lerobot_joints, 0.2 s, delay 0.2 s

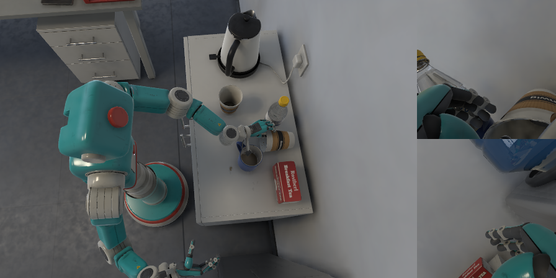R joints -9 26 56 125 -85 58 -121, 295 -294 237, 59 80 11, 81 -58 -10, 63, tips 10 -8 81, 14 69 82, 3 70 83, -8 70 80, -19 69 68. L joints 67 10 -75 53 -21 -52 108, 556 67 83, 68 -1 -74, -70 -34 -63, 24, tips 10 -14 82, 14 -47 83, 3 -48 83, -9 -48 80, -18 -49 72. Torso joints 329. Camera 307 -246 1018, 3 31 -95, 100 -9 0
{"right_j1.pos": -8.6, "right_j2.pos": 26.3, "right_j3.pos": 56.4, "right_j4.pos": 124.6, "right_j5.pos": -84.6, "right_j6.pos": 58.2, "right_j7.pos": -120.7, "right_grip.pos": 100, "right_thumb_x.pos": 9.8, "right_thumb_y.pos": -7.6, "right_thumb_z.pos": 81.3, "right_index_x.pos": 13.9, "right_index_y.pos": 69.4, "right_index_z.pos": 82.1, "right_middle_x.pos": 2.6, "right_middle_y.pos": 69.8, "right_middle_z.pos": 82.7, "right_ring_x.pos": -8.3, "right_ring_y.pos": 70.1, "right_ring_z.pos": 80.3, "right_little_x.pos": -18.6, "right_little_y.pos": 68.6, "right_little_z.pos": 67.6, "left_j1.pos": 66.7, "left_j2.pos": 10.3, "left_j3.pos": -75.3, "left_j4.pos": 53.1, "left_j5.pos": -20.9, "left_j6.pos": -52.0, "left_j7.pos": 107.6, "left_grip.pos": 38, "left_thumb_x.pos": 9.8, "left_thumb_y.pos": -13.8, "left_thumb_z.pos": 81.8, "left_index_x.pos": 13.9, "left_index_y.pos": -47.5, "left_index_z.pos": 82.7, "left_middle_x.pos": 2.7, "left_middle_y.pos": -48.0, "left_middle_z.pos": 82.5, "left_ring_x.pos": -8.6, "left_ring_y.pos": -48.3, "left_ring_z.pos": 80.4, "left_little_x.pos": -18.3, "left_little_y.pos": -49.5, "left_little_z.pos": 72.3, "t1.pos": 329.1}

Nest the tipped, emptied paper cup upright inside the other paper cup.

{"right_j1.pos": -8.6, "right_j2.pos": 26.4, "right_j3.pos": 56.4, "right_j4.pos": 124.6, "right_j5.pos": -84.6, "right_j6.pos": 58.2, "right_j7.pos": -120.7, "right_grip.pos": 100, "right_thumb_x.pos": 9.8, "right_thumb_y.pos": -7.6, "right_thumb_z.pos": 81.3, "right_index_x.pos": 13.9, "right_index_y.pos": 69.4, "right_index_z.pos": 82.1, "right_middle_x.pos": 2.6, "right_middle_y.pos": 69.8, "right_middle_z.pos": 82.7, "right_ring_x.pos": -8.3, "right_ring_y.pos": 70.0, "right_ring_z.pos": 80.3, "right_little_x.pos": -18.6, "right_little_y.pos": 68.6, "right_little_z.pos": 67.6, "left_j1.pos": 66.6, "left_j2.pos": 10.3, "left_j3.pos": -75.3, "left_j4.pos": 53.2, "left_j5.pos": -21.0, "left_j6.pos": -52.0, "left_j7.pos": 107.6, "left_grip.pos": 14, "left_thumb_x.pos": 9.8, "left_thumb_y.pos": -21.0, "left_thumb_z.pos": 81.9, "left_index_x.pos": 13.9, "left_index_y.pos": -38.6, "left_index_z.pos": 82.8, "left_middle_x.pos": 2.7, "left_middle_y.pos": -39.2, "left_middle_z.pos": 82.6, "left_ring_x.pos": -8.6, "left_ring_y.pos": -39.4, "left_ring_z.pos": 80.4, "left_little_x.pos": -18.3, "left_little_y.pos": -40.8, "left_little_z.pos": 72.4, "t1.pos": 329.1}
